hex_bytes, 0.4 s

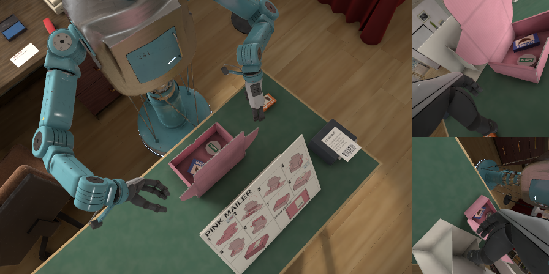R -201 889 164, 79 52 -32, -10 63 77, 42, tips 15 18 125, 21 75 125, 5 75 125. L 82 1045 533, -2 100 7, -32 -7 94, 72, tips 15 -3 125, 21 -90 125, 4 -90 125. Base. Camera 1949, -8 92 37, 100 9 0

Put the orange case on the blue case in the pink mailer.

8008008008008008008FA80080080080080080080080080048898590987178B4D23FA800800800800800800800800800800800800
